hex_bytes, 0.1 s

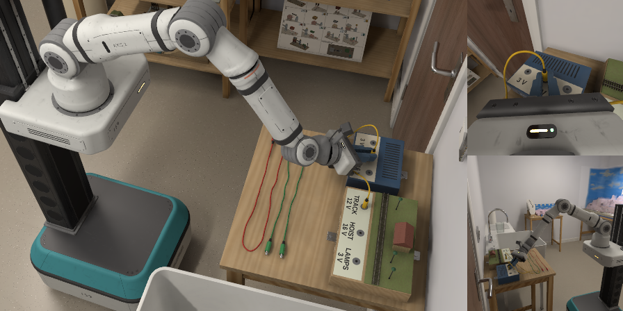R 344 1113 881, 85 44 28, 31 1 -95, 10. Base. Camera 1175, 0 79 62, 100 0 0

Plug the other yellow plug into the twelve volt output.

800800800800800800FFB800800800
